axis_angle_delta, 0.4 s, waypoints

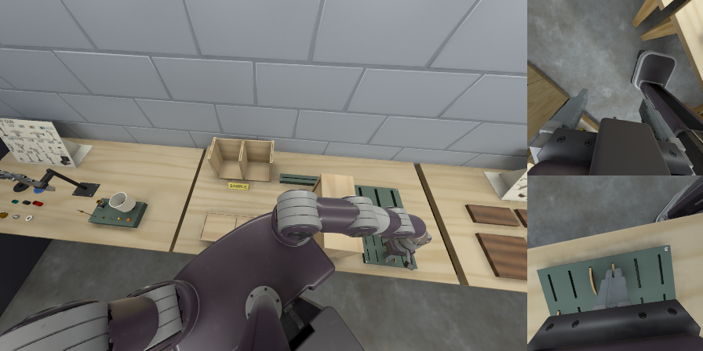R -273 -574 816, -19 17 -97, 65 76 1, 2. L 103 461 1080, 0 0 -100, 1 -100 0, 94. Base. Head -34 60. Camera -8 -39 1741, 41 -28 -87, -57 -82 0

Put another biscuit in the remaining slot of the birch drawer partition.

right position: 8.7 1.3 11.6; rotation: -0.45 0.89 -0.02 0.1; gripper: 0.0
left position: 0.0 0.0 0.0; rotation: -0.51 0.86 0.03 0.1
base: 0.0 0.0 0.0
